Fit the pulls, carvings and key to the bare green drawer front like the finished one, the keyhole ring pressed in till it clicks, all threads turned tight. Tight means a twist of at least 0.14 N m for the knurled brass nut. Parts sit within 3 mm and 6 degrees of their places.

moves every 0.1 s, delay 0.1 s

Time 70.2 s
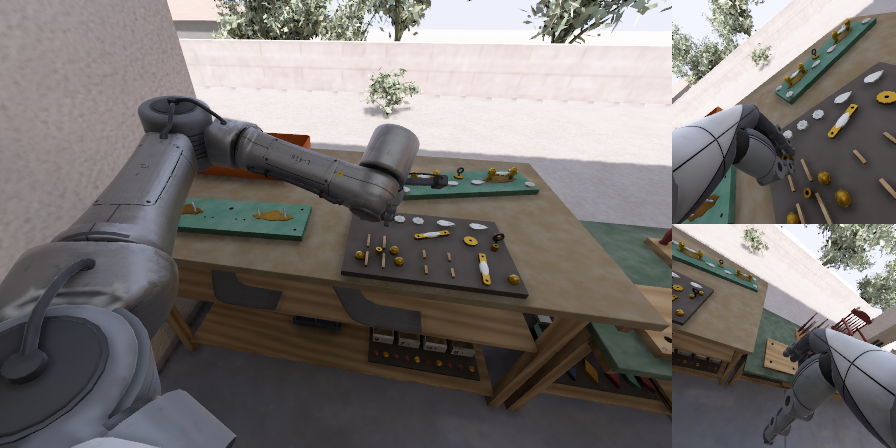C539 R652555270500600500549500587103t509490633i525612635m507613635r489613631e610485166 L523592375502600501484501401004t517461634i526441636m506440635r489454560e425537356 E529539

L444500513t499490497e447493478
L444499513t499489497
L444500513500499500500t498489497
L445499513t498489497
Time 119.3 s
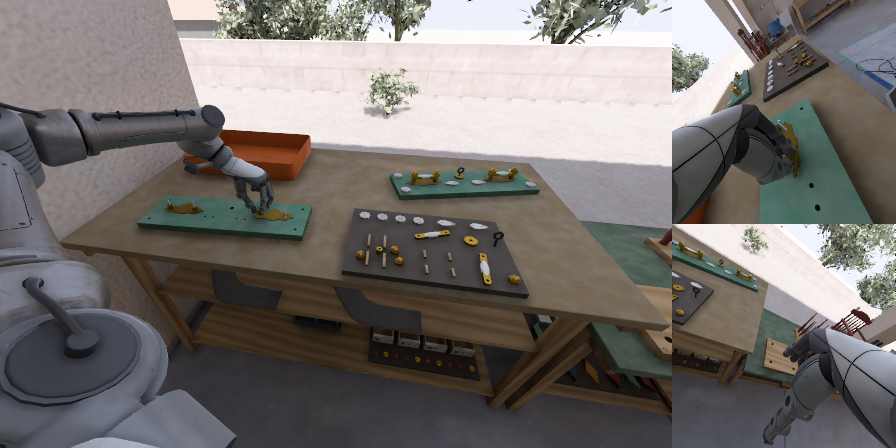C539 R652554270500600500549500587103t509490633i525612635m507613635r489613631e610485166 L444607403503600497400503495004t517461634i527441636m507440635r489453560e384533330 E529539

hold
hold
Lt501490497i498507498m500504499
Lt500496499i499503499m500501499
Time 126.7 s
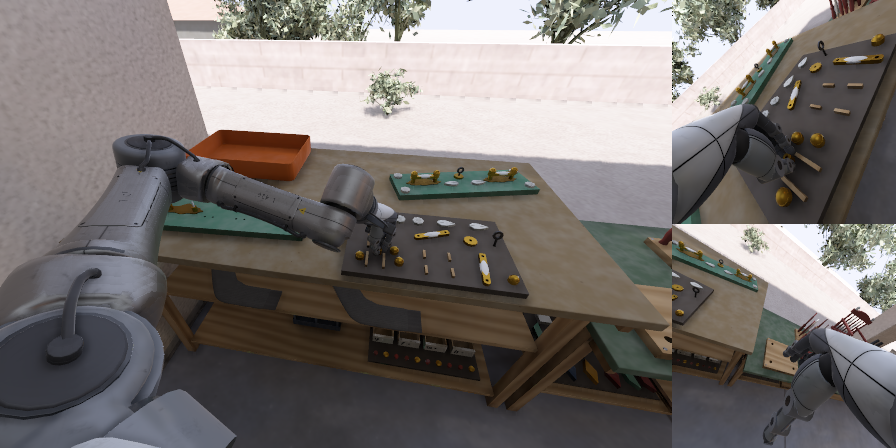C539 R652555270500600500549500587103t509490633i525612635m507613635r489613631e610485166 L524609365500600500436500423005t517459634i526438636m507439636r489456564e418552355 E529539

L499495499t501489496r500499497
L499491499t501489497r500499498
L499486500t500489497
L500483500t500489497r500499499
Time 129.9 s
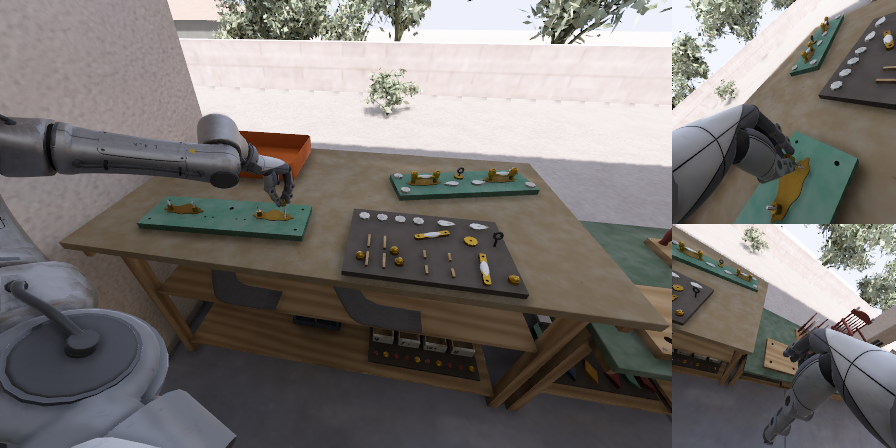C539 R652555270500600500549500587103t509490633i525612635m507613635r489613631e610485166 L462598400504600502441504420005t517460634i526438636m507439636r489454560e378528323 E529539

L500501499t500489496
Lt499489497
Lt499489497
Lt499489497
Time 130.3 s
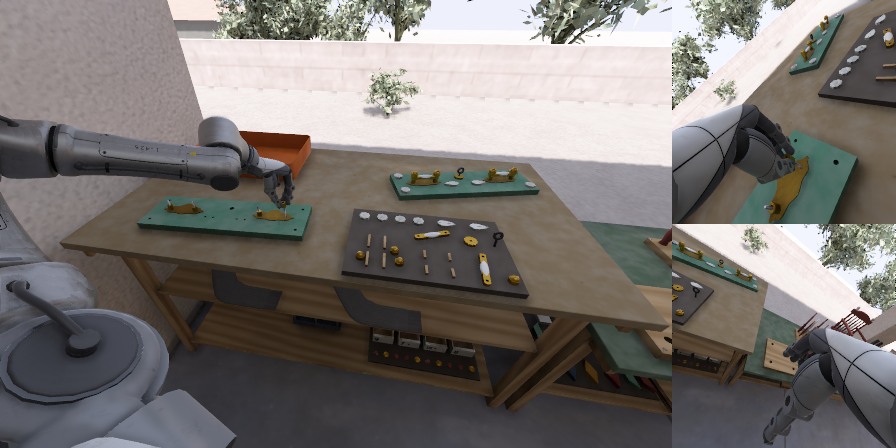C539 R652555270500600500549500587103t509490633i525612635m507613635r489613631e610485166 L462599400504600502441504420005t517460635i526438636m507439636r489454560e379529323 E529539

Lt499489496
Lt499489496
Lt499489496
L501499499t499489496
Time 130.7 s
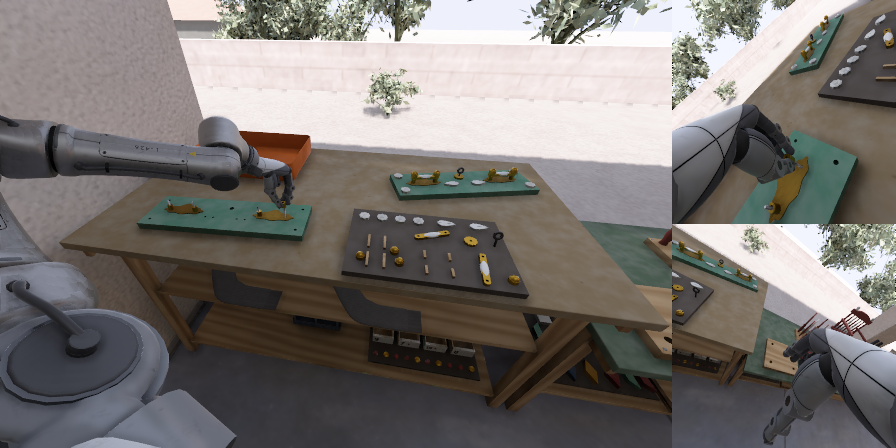C539 R652555270500600500549500587103t509490633i525612635m507613635r489613631e610485166 L462599400504600502441504420005t517460634i526438636m507439636r489454560e379529323 E529539

Lt499489497
Lt499490497
Lt499489497
Lt499489496
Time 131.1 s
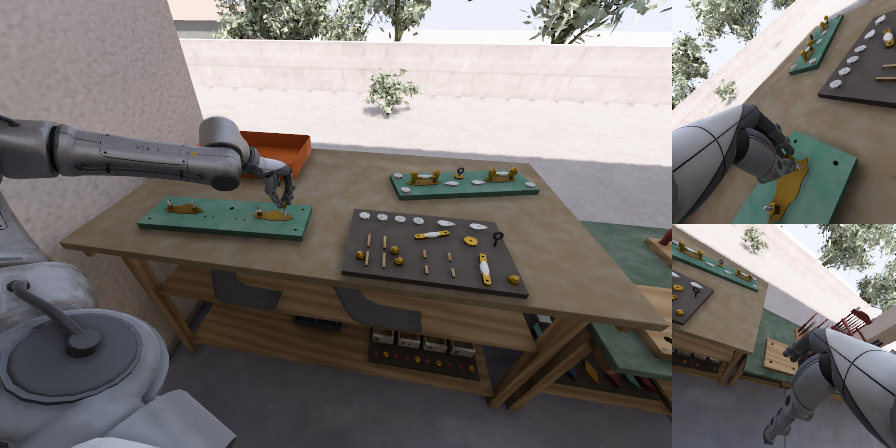C539 R652555270500600500549500587103t509490633i525612635m507613635r489613631e610485166 L462599400504600502441504420005t517460635i526438636m507439636r489454560e379529323 E529539

Lt499489496
L500499499499500500500t499489496
L500499498t499489497
L500500498t499490497
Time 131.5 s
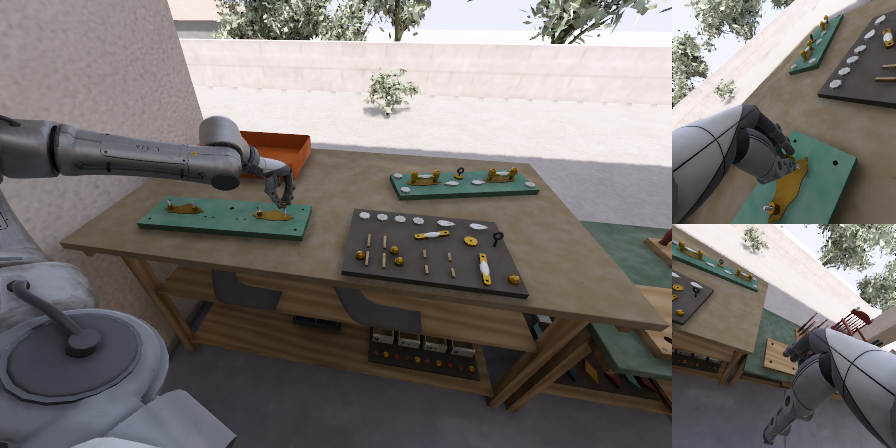C539 R652555270500600500549500587103t509490633i525612635m507613635r489613631e610485166 L462599400504600501441504420005t517460634i526438636m507439636r489454560e379529323 E529539

Lt499489497
L500502499t499489496
L500504499t499489496
L500505499t499489496
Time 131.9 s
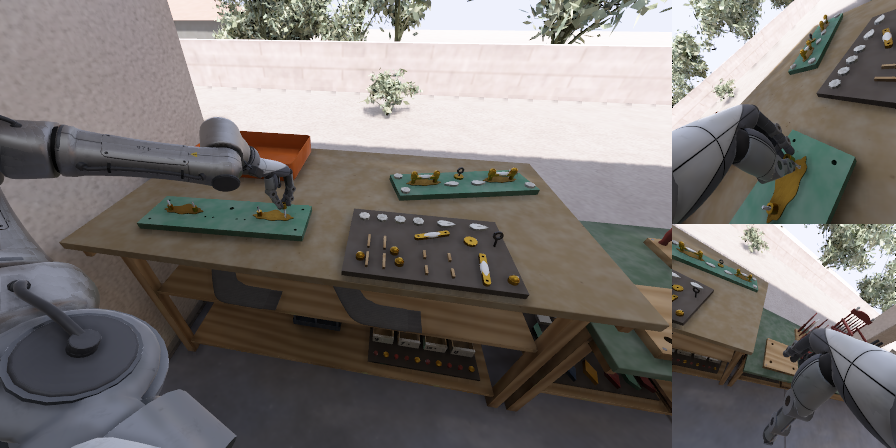C539 R652555270500600500549500587103t509490633i525612635m507613635r489613631e610485166 L462600400504600501441504420005t517460634i526438636m507439636r489454560e379529323 E529539

L500505499t499490497
L500505499t499490497
L500504499t499490497
L500504499t499489496
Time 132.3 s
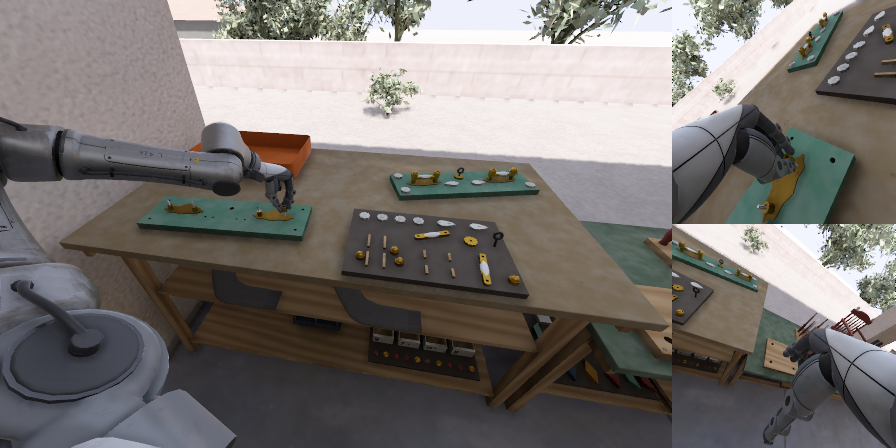C539 R652555270500600500549500587103t509490633i525612635m507613635r489613631e610485166 L462603400504600501441504420005t517460634i526439636m507440636r489454560e379530324 E529539

L500504499t499489496
L500505499t498489496
L500505499t498490497
L500505499t498490497
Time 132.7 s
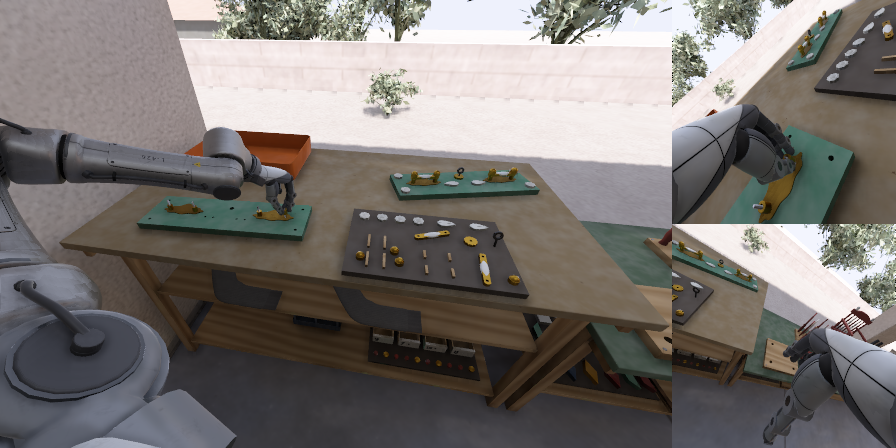C539 R652555270500600500549500587103t509490633i525612635m507613635r489613631e610485166 L462605400504600501441504420005t517460634i526439636m507440636r489454560e379531324 E529539

L499504499t498490497
L499504499t498489497
L500504499t498489497
Lt498489496
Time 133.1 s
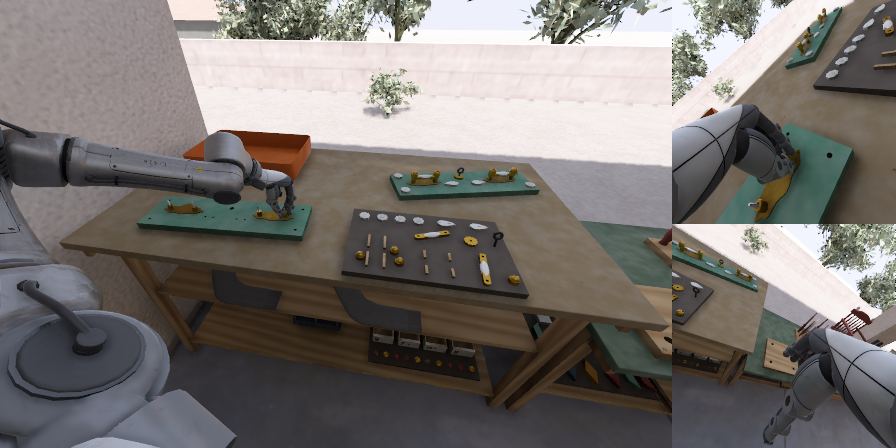C539 R652555270500600500549500587103t509490633i525612635m507613635r489613631e610485166 L462607400504600501441504420005t517460635i525439635m507440636r489454560e379532325 E529539

Lt498489496
Lt498489496
Lt498489497
Lt498492498i499504498m500504498
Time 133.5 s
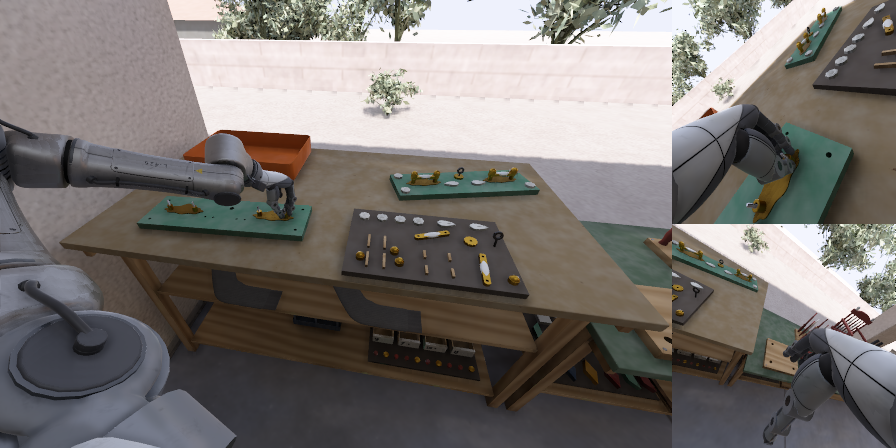C539 R652555270500600500549500587103t509490633i525612635m507613635r489613631e610485166 L462608400504600501441504420005t517460634i525439635m507440636r489454560e379532325 E529539

Lt499497499i500501499m500501499
Lt500500499i500499500m500499500
hold
Lt500501500i500499500m500499500
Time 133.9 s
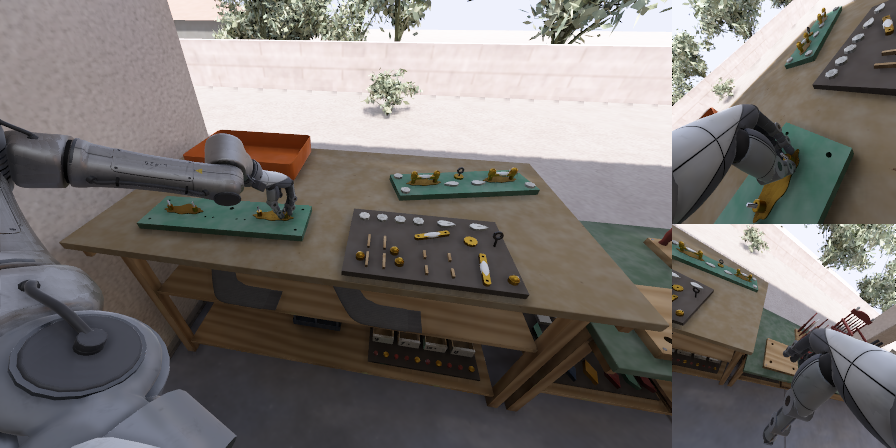C539 R652555270500600500549500587103t509490633i525612635m507613635r489613631e610485166 L462608400504600501441504420008t517461634i526437635m507438636r489454560e379532325 E529539

Li500499500m500499500
Lt500503500i500497500m500497500
Lt499506500i500494500m500493500r500501503
Lt499505500i500495500r500502506
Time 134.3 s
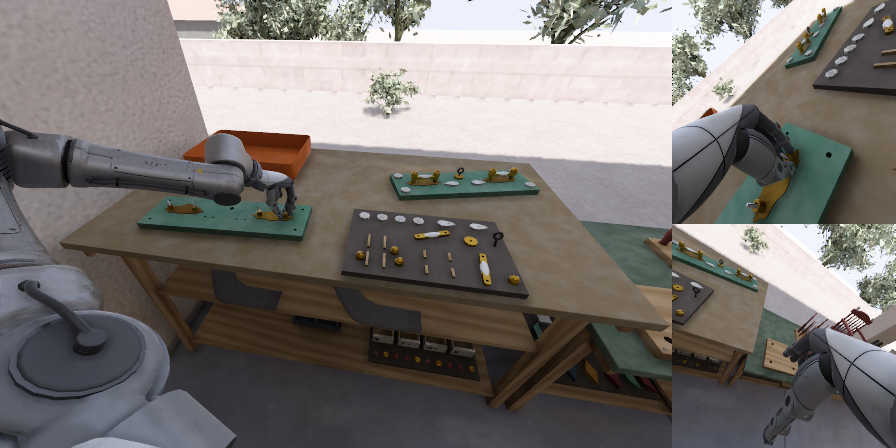C539 R652555270500600500549500587103t509490633i525612635m507613635r489613631e610485166 L462608400504600501441504420015t516465634i526434635m507435636r489454561e379532325 E529539

Li500498500r500503507
Lm500499500r500501506
L500496499r500500505
L500492499r500500503
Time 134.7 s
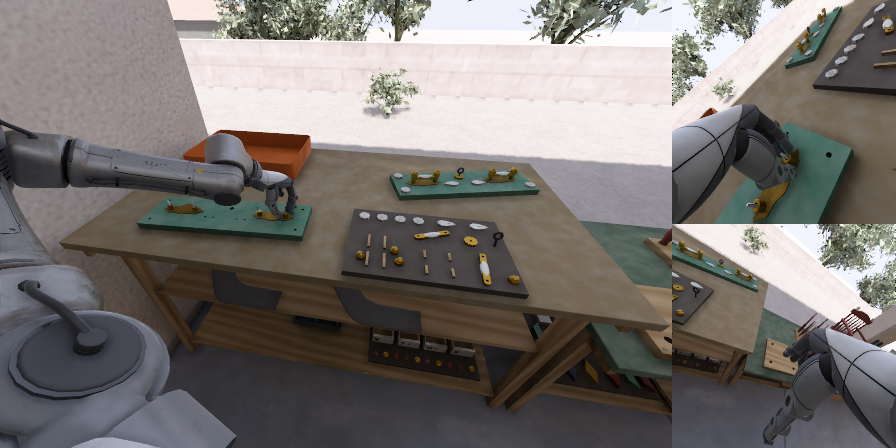C539 R652555270500600500549500587103t509490633i525612635m507613635r489613631e610485166 L462607400504600501441504420020t516468634i526432635m507431636r489456569e379532325 E529539

L500486499
L500482499
L500481499
L500484499
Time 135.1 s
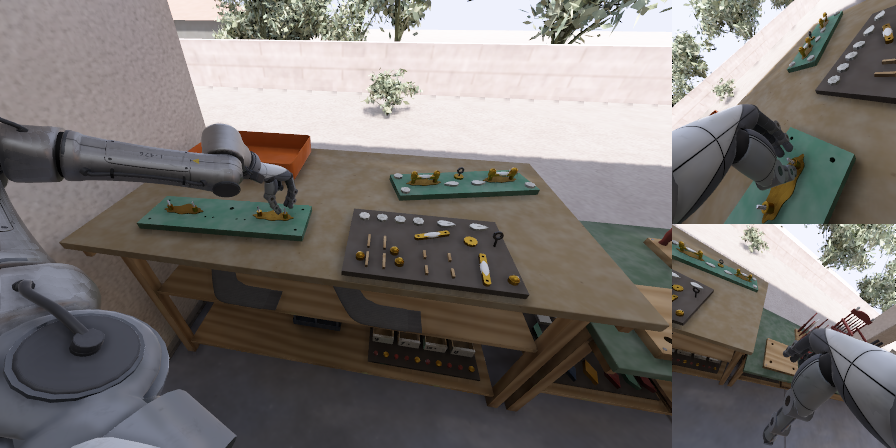C539 R652555270500600500549500587103t509490633i525612635m507613635r489613631e610485166 L462601400504600502441504420020t516468634i526432635m507431636r489457571e379529323 E529539

L500490499
L499495499
hold
hold
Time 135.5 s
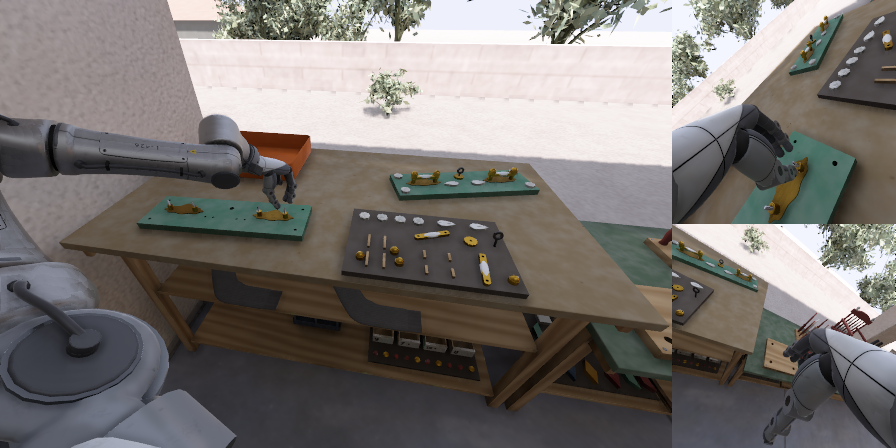C539 R652555270500600500549500587103t509490633i525612635m507613635r489613631e610485166 L462598400504600501441504420020t516468634i526432635m507431636r489457571e379528323 E529539

hold
Lt500501500i500497500m500501499
Lt498510502i499487503m499508494
Lt496525502i497472503m498520475
Lt494535499i494465499m499519459
Lt495531497i494472496m500509459
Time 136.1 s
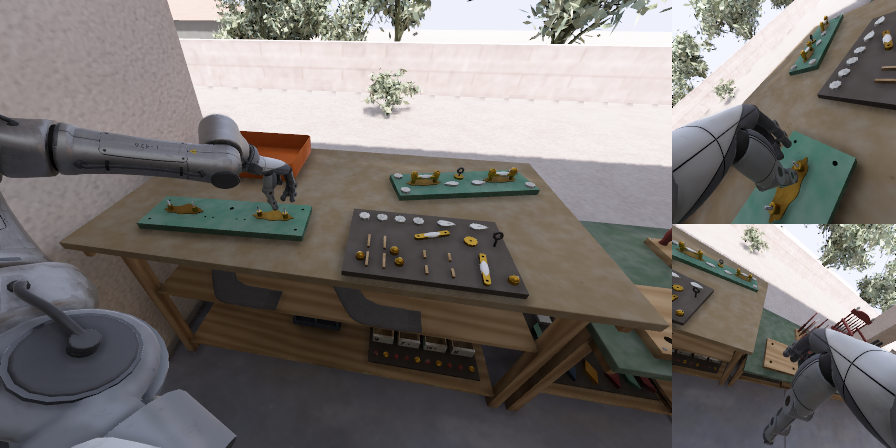C539 R652555270500600500549500587103t509490633i525612635m507613635r489613631e610485166 L462598400504600501441504420041t512485637i524409639m506448617r489457571e379528323 E529539

Lm501502477
Li496495498m501501489
Lm501501494
hold
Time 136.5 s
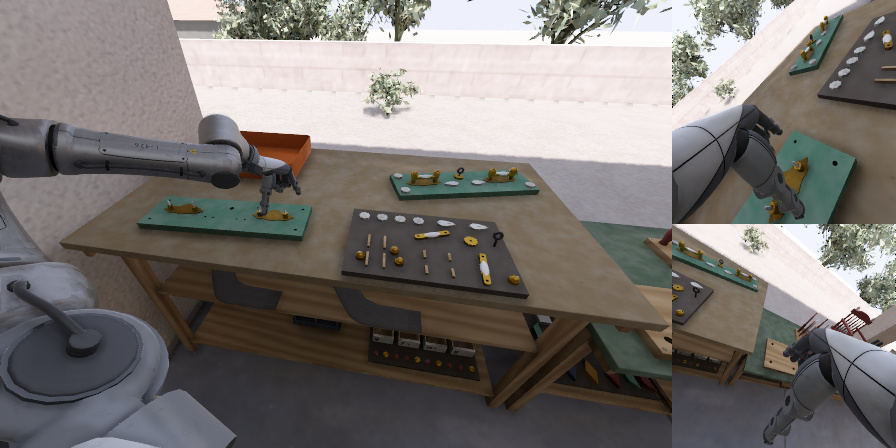C539 R652555270500600500549500587103t509490633i525612635m507613635r489613631e610485166 L462598400504600501441504420073t509510633i517389635m506453583r489457571e379529323 E529539

hold
hold
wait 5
L500493499500501500500t501495501i500507501
L502487499500503500500t501491501i500511501
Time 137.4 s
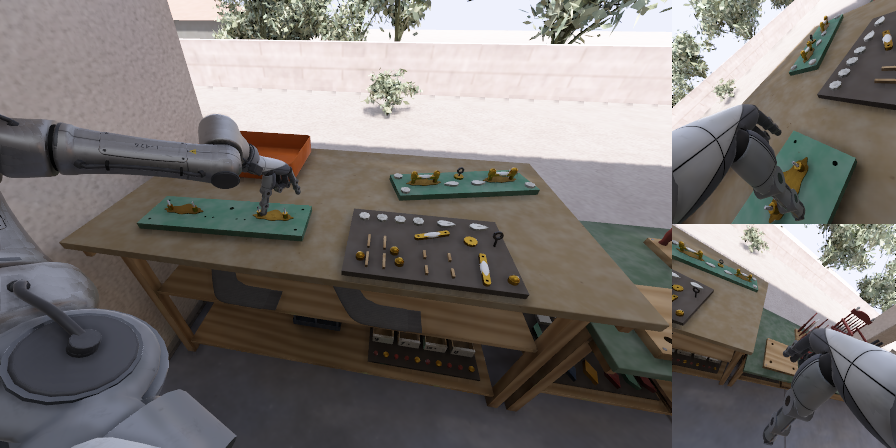C539 R652555270500600500549500587103t509490633i525612635m507613635r489613631e610485166 L462597400504600501440504420071t509508633i516391635m507453580r489457571e379528323 E529539

L515486494499506499500t502489501i500512501
L531489488498510498500t502490500i500510500e510500512
L543493484498513498500t502491499i500510496
L548496482498514498500t502491495i500510492
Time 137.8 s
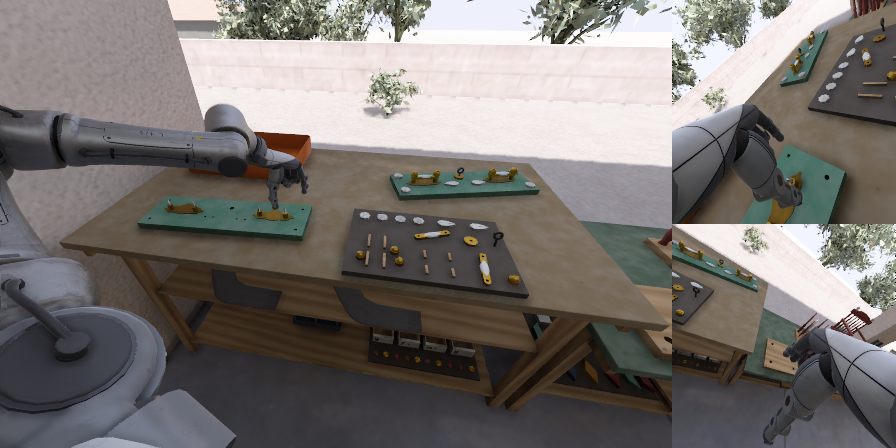C539 R652554270500600500549500587103t509490633i525612635m507613635r489613631e610485166 L474593396506600499430504429048t511494634i516407634m507453580r489457571e382528327 E529539

L550498481497514498500t502491492i500510490
L550499481497514498500t502491490i500509492
L550499481497514498500t502491493i500509496
L550499482497514499500t502490496i501509499
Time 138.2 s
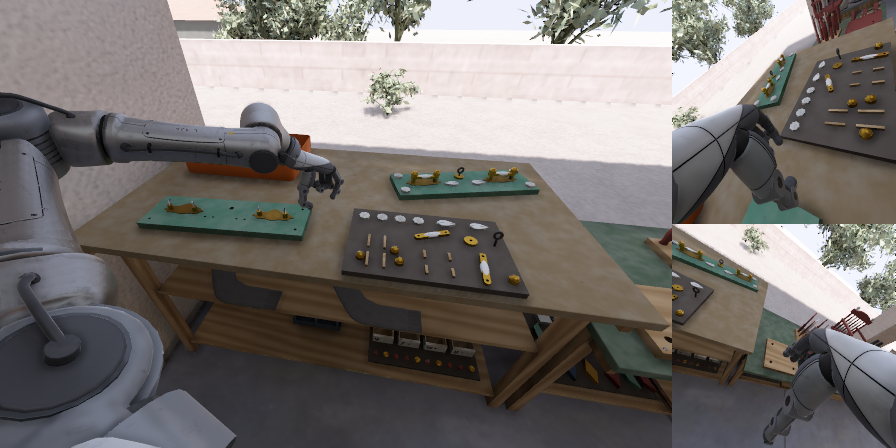C539 R652554270500600500549500587103t509490633i525612635m507613635r489613631e610485166 L495592388508599493417503445029t514482624i517420624m507453580r489457571e392533338 E529539

L550499482497514499500t502492499i501505500e534509527
L550499482497514498500i501505500e535508525
L550499482497514498500t500496500e538508524
L550499482497514499500t501496500
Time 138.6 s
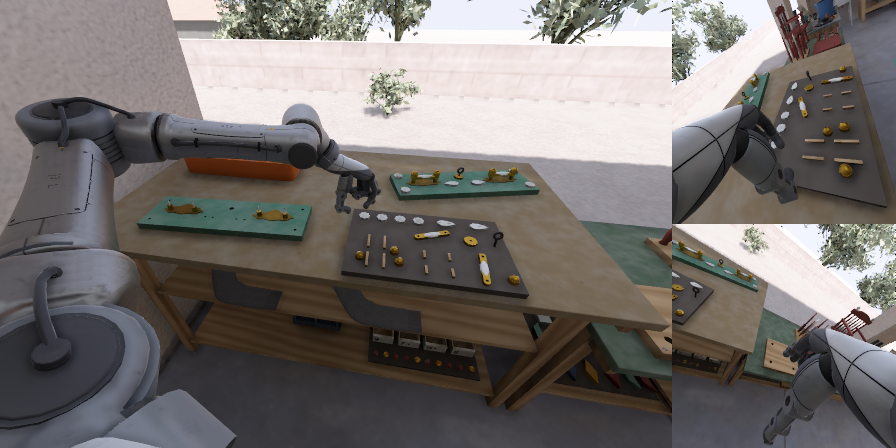C539 R652555270500600500549500587103t509490633i525612635m507613635r489613631e610485166 L517593380507599487407502463018t516474623i518427624m507453580r489457571e407537348 E529539

L550499481497515499500t499501499i500503499
L550499481497515499500t500499499i501506498m500500497r500500498
L550499482497514499500t500499500i500501500m499500500r500500501
L550499482497513499500t500495500i500501500m499500500r500499500e551507514
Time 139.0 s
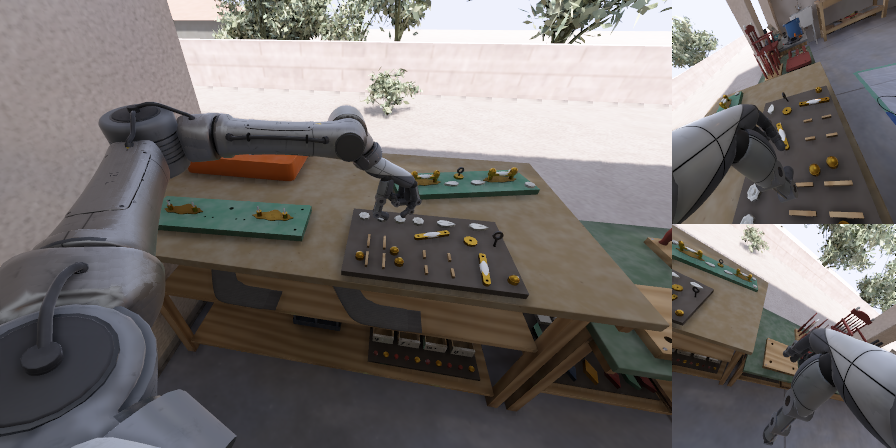C539 R652555270500600500549500587103t509490633i525612635m507613635r489613631e610485166 L539593372504598481401501485014t516472622i518432622m507453578r489457570e426541357 E529539

L550499482497514500500t500498500i499497501m500500502r500500501
L550499482497514500500
L550499481497514500500
L549500481498514500500
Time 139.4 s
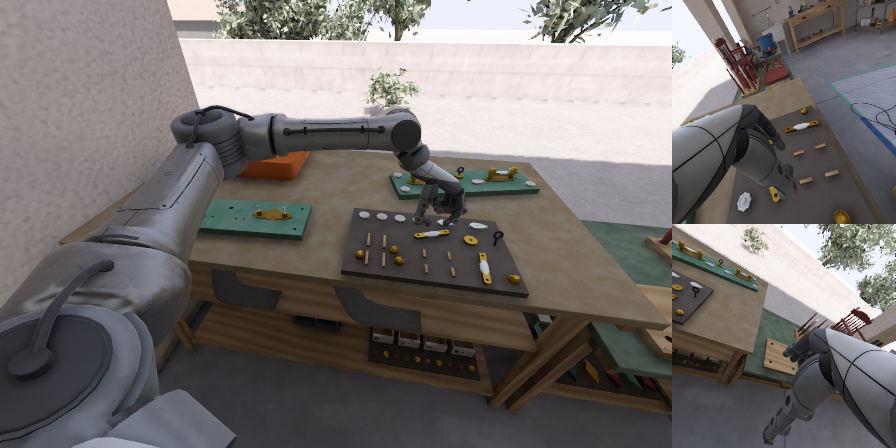C539 R652554270500600500549500587103t509490633i525612635m507613635r489613631e609485166 L561592364499597475400500506013t516470622i518429623m507453580r489457571e451544361 E529539

L549501482498514500500
L548505483497513500500e563509492
L539511485498511500500
L527517489499508500500
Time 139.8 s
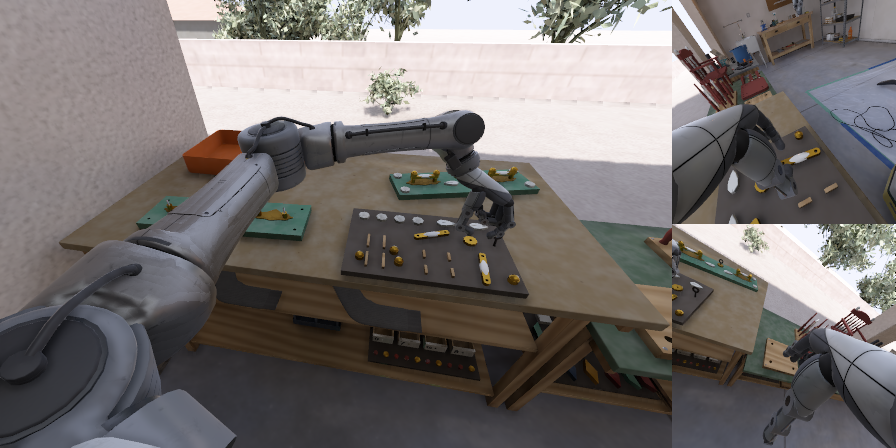C539 R652555270500600500549500587103t509490633i525612635m507613635r489613631e609485166 L580596357493596472403500525013t516470622i518429623m507453580r489457571e475549358 E529539

L513517494499504500500
L503513498
L498507500
L498502500
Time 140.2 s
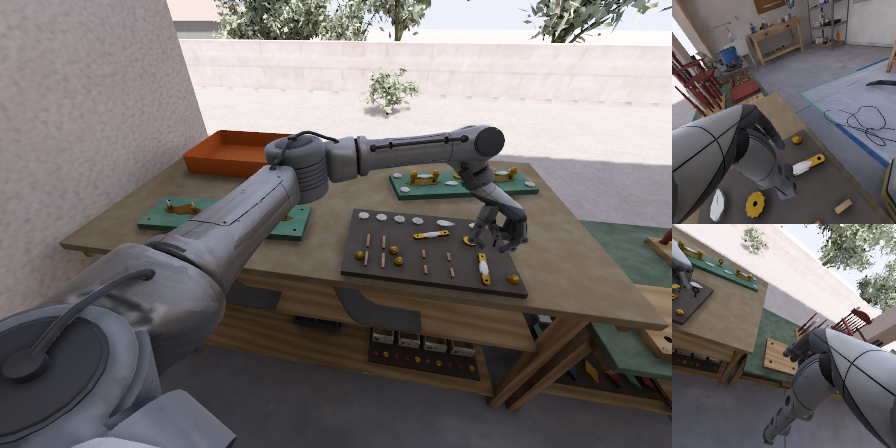C539 R651555270500600500549500587103t509490633i525612635m507613635r489613631e609485166 L584602356491595471404500529013t516470622i518429623m507453580r489457571e481553356 E529539

hold
hold
hold
hold
L497499500
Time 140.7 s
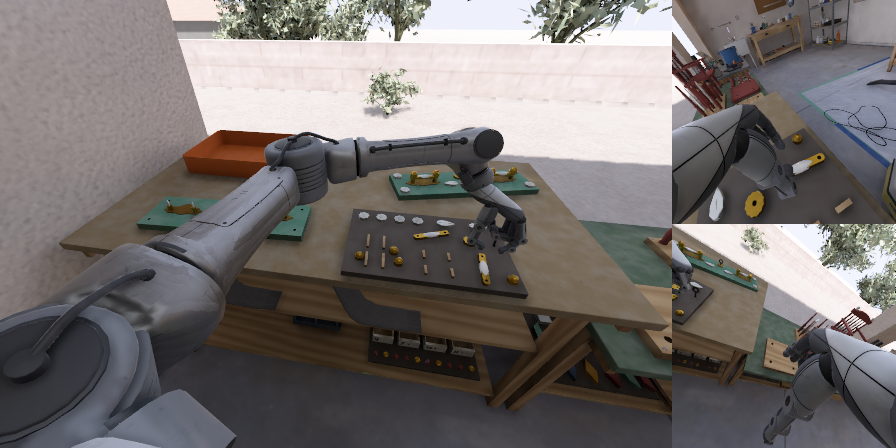C539 R652555270500600500549500587103t509490633i525612635m507613635r489613631e609485166 L584602356491596472404500529013t516470622i518429623m507453580r489457571e481553356 E529539

hold
L498499500
hold
hold
L498503495
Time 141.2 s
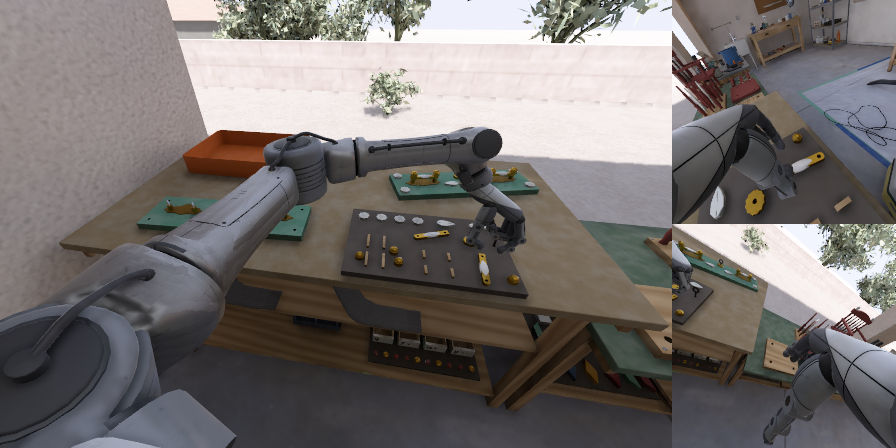C539 R652555270500600500549500587103t509490633i525612635m507613635r489613631e609485166 L584602356491596472404500529013t516470622i518429623m507453580r489457571e480553356 E529539

L496509491
L496518491
L497524493500499500500e497512499
L498521496e499509499
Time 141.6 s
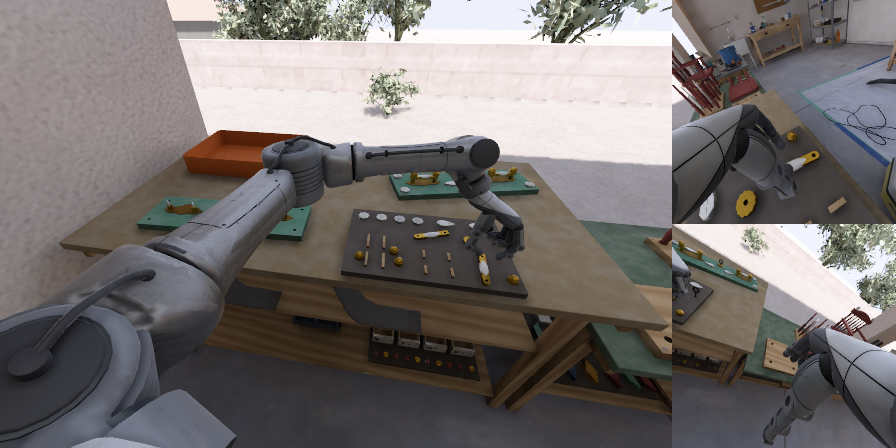C539 R652555270500600500549500587103t509490633i525612635m507613635r489613631e609484166 L583608353492596472404500529013t516470622i518429623m507453580r489457571e479557357 E529539

L498514498
L498507499
hold
L499500499
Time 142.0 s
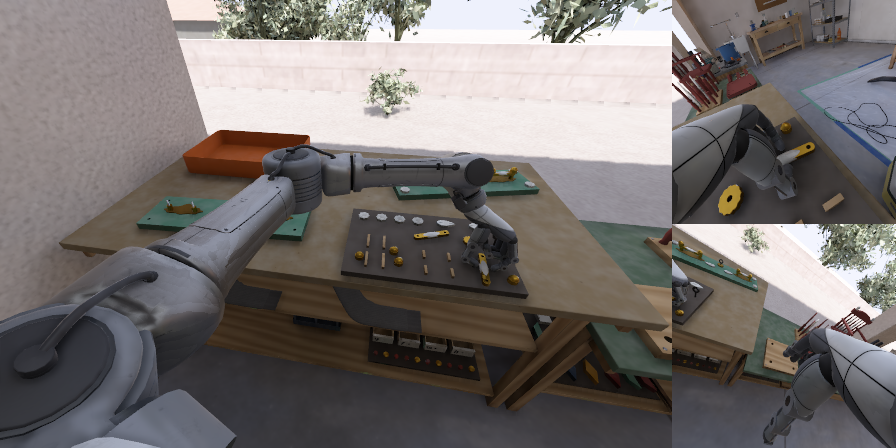C539 R652555270500600500549500587103t509490633i525612635m507613635r489613631e609485166 L583613352491596472404500528013t516470622i518429623m507453580r489457571e478558357 E529539

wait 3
Lt500497500i500503500
Lt501496500i501505500
Lt501496500
Lt501496500i501505500
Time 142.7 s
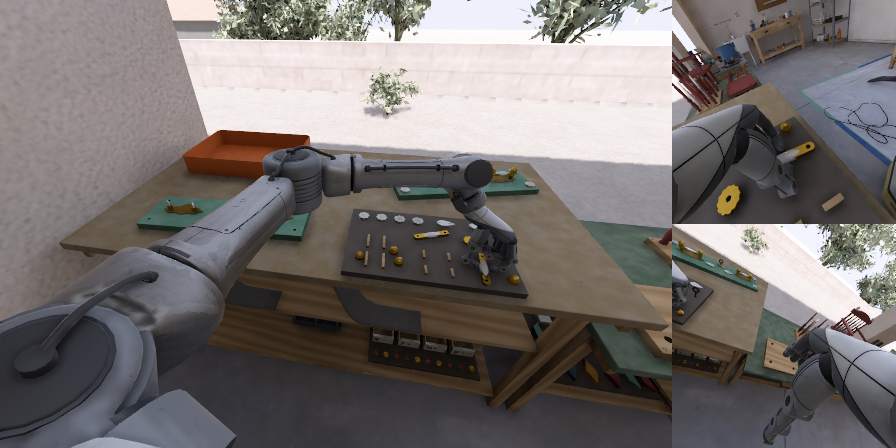C539 R652555270500600500549500587103t509490633i525612635m507613635r489613631e609485166 L583613352492596472404500528008t517467622i518432624m507453580r489457571e478558357 E529539

Lt500496500i500505500
Lt501496500i500505500
Lt500499500i500502499
Lt500496498i501505497m500500498r500500498
Lt501492497i502508495m500500496r500500497
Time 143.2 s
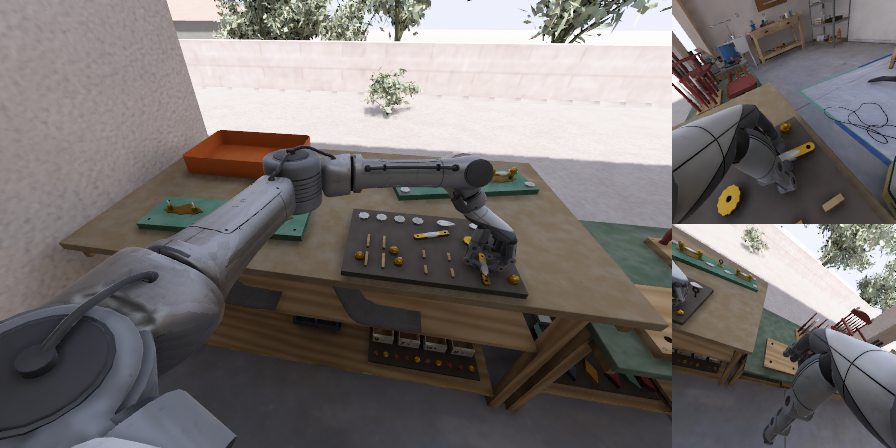C539 R652555270500600500549500587103t509490633i525612635m507613635r489613631e609485166 L583613352492596472404500528004t517465622i519435624m507453580r489457571e478558357 E529539

Lt500492497i501508496r500500497
Lt500497499i500503499m500500497r500500497
Lt500496499m500500497r500500497
Lt500495499m500500497r500500497
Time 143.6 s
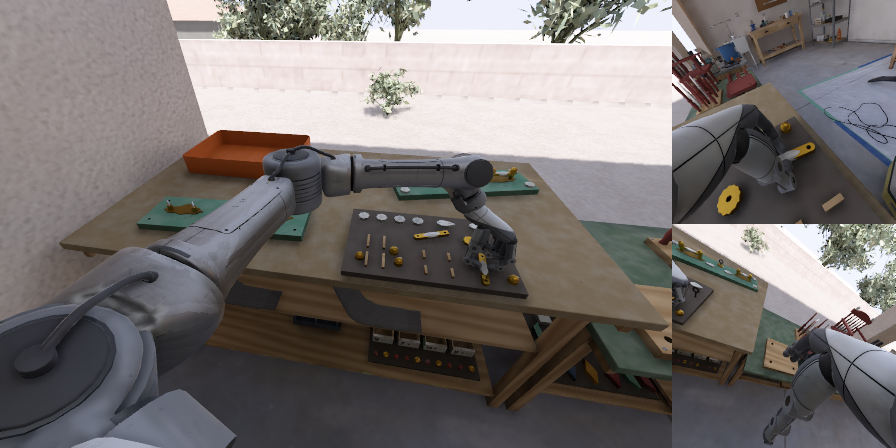C539 R652555270500600500549500587103t509490633i525612635m507613635r489613631e609485166 L583613352492596472404500528003t517464622i519437622m507453576r489457567e478558357 E529539

Lt500496499m500499497r500499498
L499498500t500496499
L499496500t500496499m500499500
L499491499t500495499m500500501
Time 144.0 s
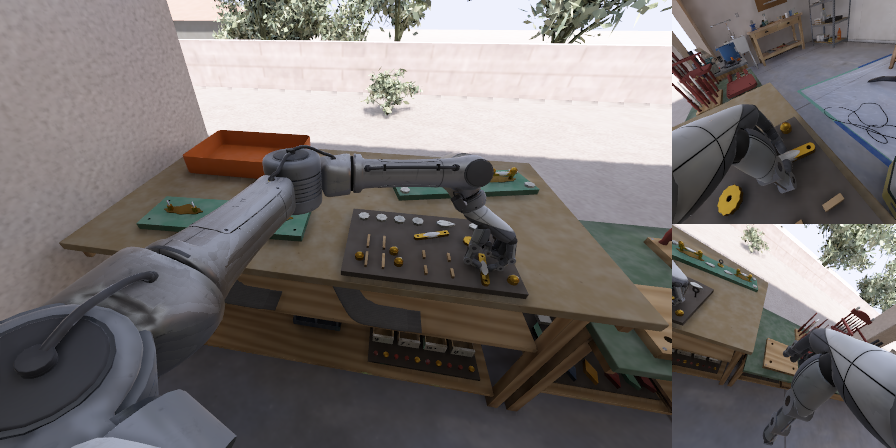C539 R652555270500600500549500587103t509490633i525612635m507613635r489613631e609485166 L583613353492596472404500528003t517464622i519436623m507452572r489456564e478558357 E529539

L498485499t500495498i501505498
L498482499t500494498i501506498m500500499
L499483500t500493498i501507498m500500498r500499499
L499487500t500492497i501508497m500500498r500499498
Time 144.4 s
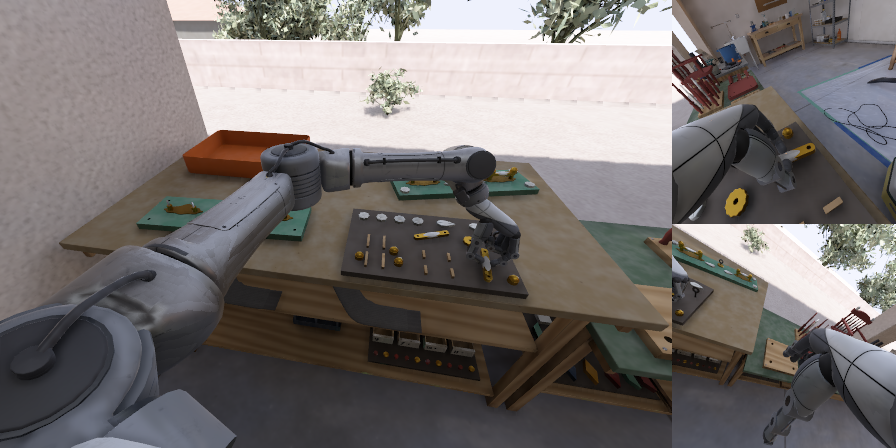C539 R652555270500600500549500587103t509490633i525612635m507613635r489613631e609485166 L583607352492596472404500528003t517463622i519436623m507452572r489456564e478555357 E529539

L499492500t500491497i501509496m500499498
Lt501490497i502510496m500499498r500499498
Lt501490497m500499498
Lt500490496m500500498r500499498
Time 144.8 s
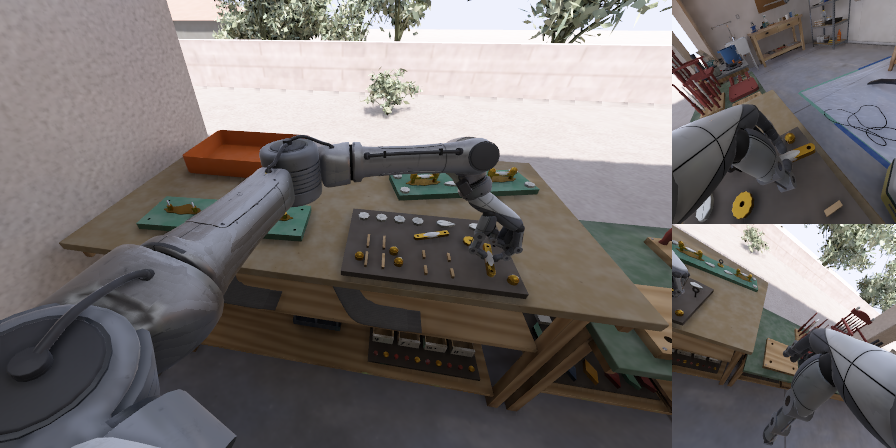C539 R652555270500600500549500587103t509490633i525612635m507613635r489613631e609485166 L583605352492596472404500528003t517463622i519437624m507451570r489454562e478554357 E529539

Lt501490496i502510495
Lt500490496
L498496500t500490496
L498489500t500490496
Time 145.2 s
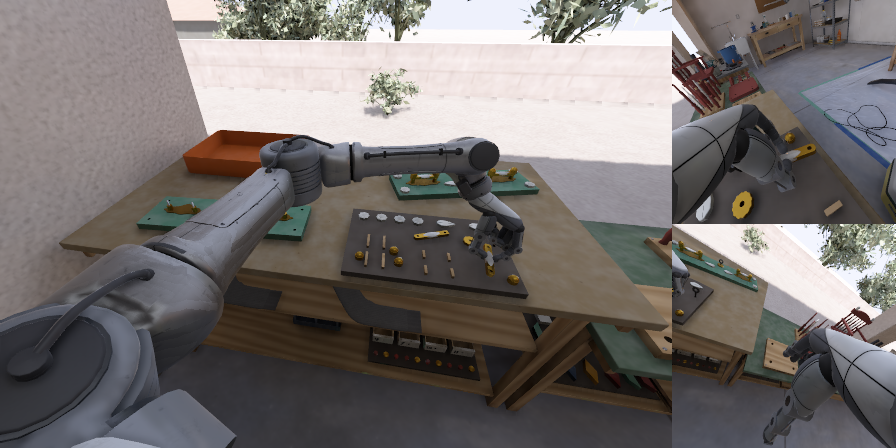C539 R652555270500600500549500587103t509490633i525612635m507613635r489613631e609485166 L583605352492596472404500528003t517463622i519437624m507452568r489453560e478554357 E529539

L493481501500498499500t500490496
L482474504500496499500t500490496e480483506
L468474508500492499500t500490496e464483509
L456481512500489499500t500490496e449488508
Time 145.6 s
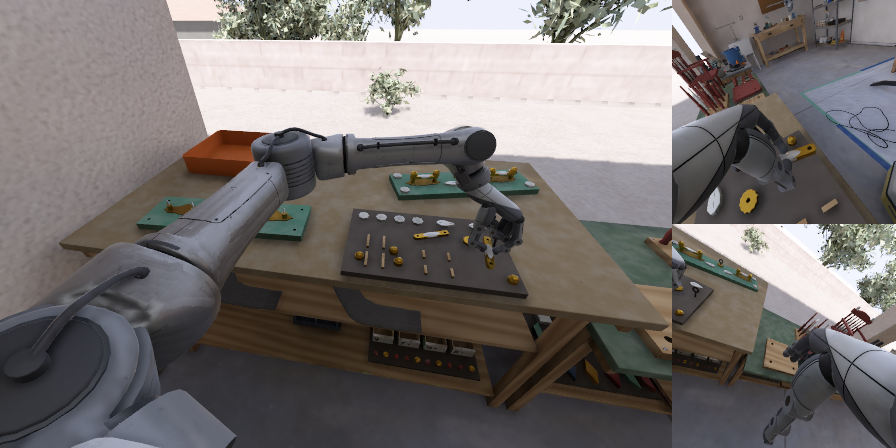C539 R651555270500600500549500587103t509490633i525612635m507613635r489613631e609485166 L578596354494596472403501524003t517463622i519437624m507452568r489453560e468548359 E529539

L448490514499487500500t500490496e441493505
L446495515499487500500t500490496e440493501
L446499515499487499500t500490497e443494498
L447499514499487499500t500490497e444495494
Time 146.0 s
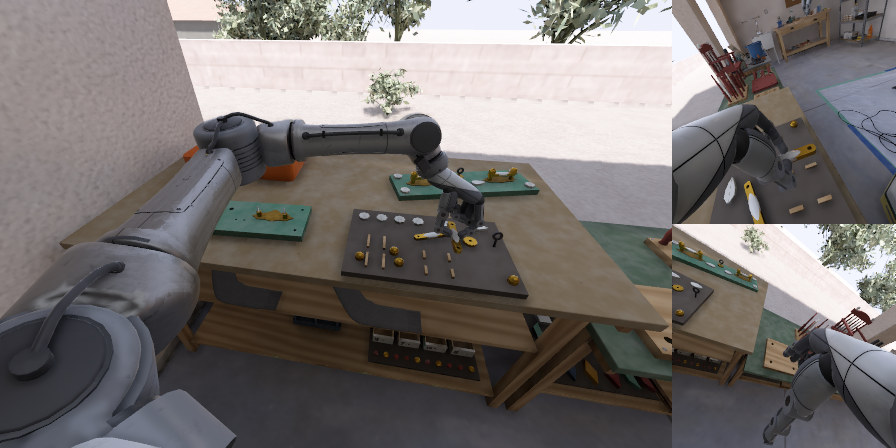C539 R652555270500600500549500587103t509490633i525612635m507613635r489613631e610485166 L557592360500596471400502504003t517463622i519437624m507452568r489453560e442544360 E529539

L446499514499487500500t500490496e445494490
L445499515500487500500t500490496e446491486
L446499515500487499500t500490496
L447499514500488499500t500490496
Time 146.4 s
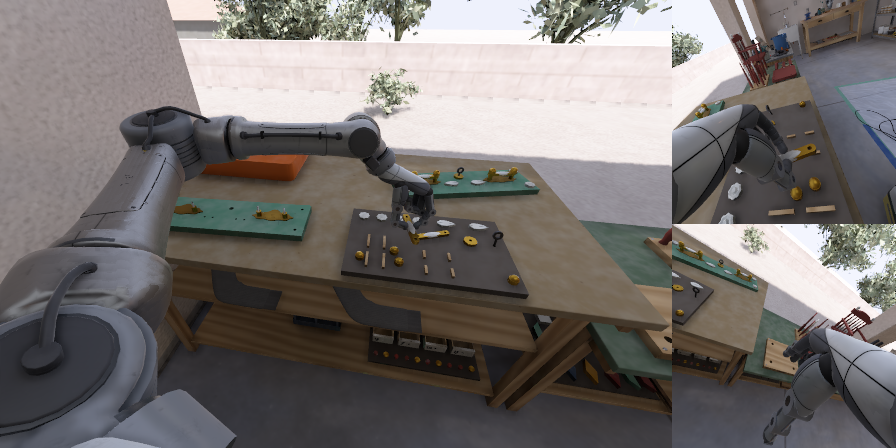C539 R652555270500600500549500587103t509490633i525612635m507613635r489613631e610485166 L534592366507596471401503484003t517463622i519437624m507452568r489453560e418540354 E529539

L447499514500488500500t500490496
L447500514499487500500t500490496
L446500514499487499500t500490496
L446499514500487499500t500490496e462486471
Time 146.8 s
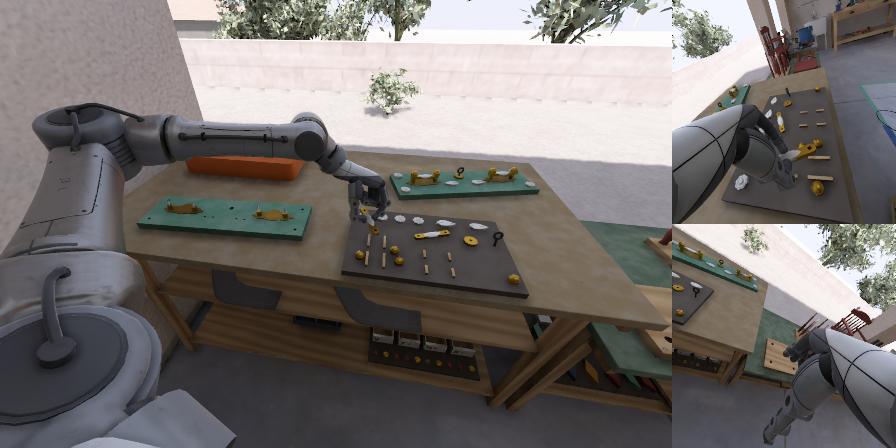C539 R652555270500600500549500587103t509490633i525612635m507613635r489613631e610485166 L512593373514595473406504466003t517463622i519437624m507452568r489453560e398537343 E529539

L446499514500487500500t500490496e466483470
L447499514500487500500t500490496
L448499514500487500500t500490496
L447499514500487500500t501490496
